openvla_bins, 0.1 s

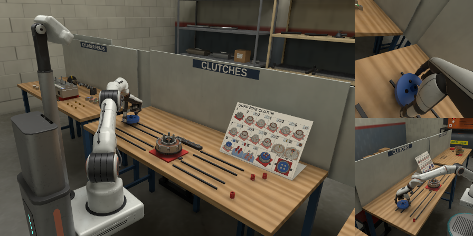R -322 -5 1959, -2 94 35, 44 -31 84, 79, tips 22 -3 177, 21 131 178, 9 64 89, -14 61 79, -31 59 73. Base. Camera 755, 2 -93 -36

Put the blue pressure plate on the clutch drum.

138 128 111 128 131 129 119 128 128 128 128 128 128 128 128 128 128 128 128 128 128 128 128 128 128
